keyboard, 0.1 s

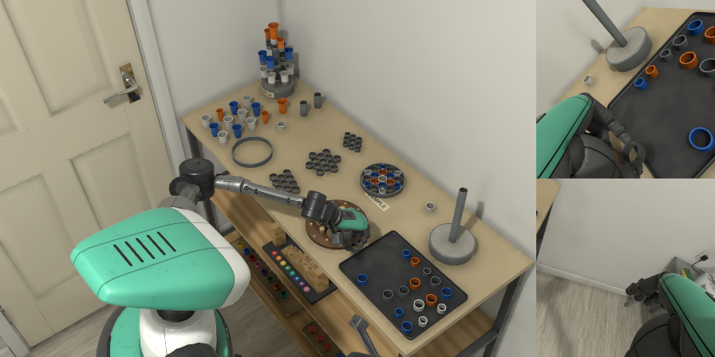R 188 1133 508, 0 100 0, 97 0 23, 96, tips 15 -12 123, 21 106 124, 4 106 125, -13 107 122, -28 104 102. L 134 1328 1028, 3 100 0, -95 3 -32, 12, tips 15 -27 124, 15 -64 125, 7 -44 67, -10 -40 59, -21 -40 53. Base. Camera 1395, -6 71 70, 100 8 0

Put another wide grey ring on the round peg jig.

L> a2 r1 w21 x12
